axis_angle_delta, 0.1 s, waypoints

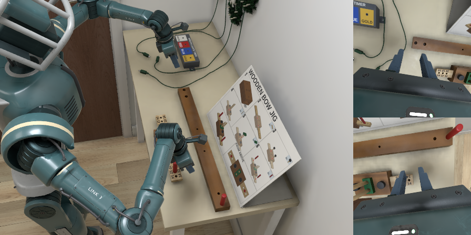R 474 -168 118, 35 4 -94, 11 -99 0, 30. L 530 303 176, 34 -3 -94, -8 -100 0, 40. Base. Camera 245 -873 1185, 16 65 -75, 98 -21 3

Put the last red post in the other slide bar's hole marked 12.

right position: 5.1 -6.4 -0.1; rotation: 0.01 0.04 -1.00 3.3
left position: 0.0 -0.1 0.0; gripper: 4.1
base: 0.0 0.0 0.0
